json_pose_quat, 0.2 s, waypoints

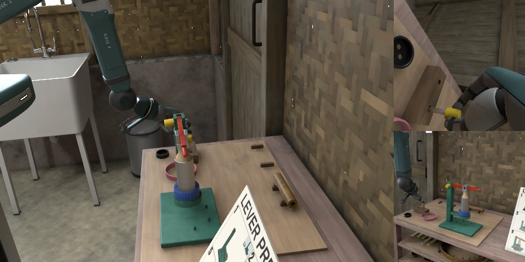R 547 279 88, 68 -18 -71, 26 97 0, 5, tips 15 32 124, 16 60 125, 7 44 65. Base. Camera 761 -727 584, -16 89 -42, 99 15 -7
{"arm": {"position": [0.547, 0.279, 0.088], "rotation": [0.379, 0.120, 0.916, -0.049], "gripper": 0.005, "thumb": [0.015, 0.032, 0.124], "index": [0.016, 0.060, 0.125], "middle": [0.007, 0.044, 0.065]}, "base": [0.000, 0.000, 0.000]}

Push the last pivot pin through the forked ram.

{"arm": {"position": [0.546, 0.274, 0.107], "rotation": [0.367, 0.139, 0.919, -0.047], "gripper": 0.000, "thumb": [0.016, 0.041, 0.122], "index": [0.018, 0.051, 0.122], "middle": [0.007, 0.045, 0.062]}}
